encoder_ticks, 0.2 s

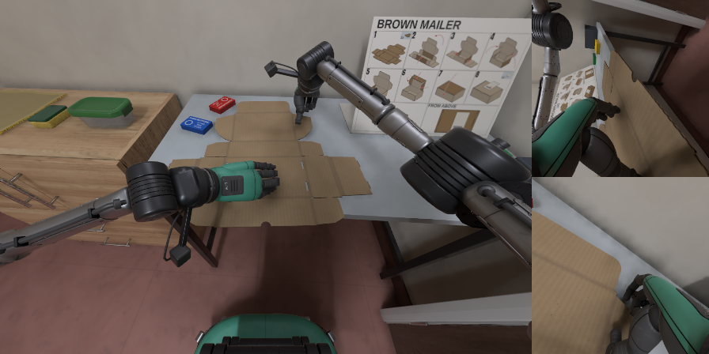R joints 90 14 -60 54 41 -77 43, 746 -109 13, -8 2 -100, 98 -16 -8, 30, tips 16 16 107, 16 77 107, 6 44 74, -10 40 66, -22 39 60. L joints 56 56 -56 140 41 -52 -26, 461 40 14, 68 -3 -73, 1 100 -4, 96, tips 15 12 122, 22 -106 124, 4 -107 125, -12 -108 121, -28 -105 102. Torso joints 131. Base. Head 0 34. Camera 206 0 358, 63 0 -77, 0 -100 0
3078,2208,1361,2662,2509,1177,2538,30,16,16,107,16,77,107,6,44,74,-10,40,66,-22,39,60,2690,2688,1410,3637,2515,1459,1754,96,15,12,122,22,-106,124,4,-107,125,-12,-108,121,-28,-105,102,131,0,0,2048,2047,2440

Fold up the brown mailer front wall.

3078,2205,1362,2656,2509,1180,2536,30,16,16,107,16,78,107,6,44,75,-10,40,67,-21,39,60,2696,2674,1394,3624,2514,1434,1740,96,17,11,123,33,-102,125,4,-106,125,-13,-107,121,-28,-105,101,130,0,0,2048,2047,2440
